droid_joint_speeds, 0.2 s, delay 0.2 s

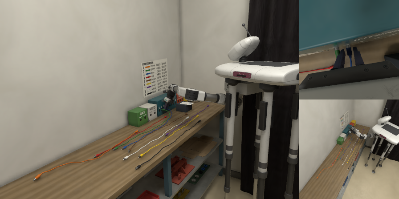R joints -84 105 91 101 94 68 -46, 752 320 62, 38 19 -90, 44 -90 0, 26. Torso joints 559. Base. Camera -928 1254 668, 88 -40 -26, -43 -90 -7

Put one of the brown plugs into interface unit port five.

[-0.13, 0.12, -0.21, 0.10, -0.21, 0.10, 0.16, 0.76, -0.001, 0.000, 0.000, 0.00]
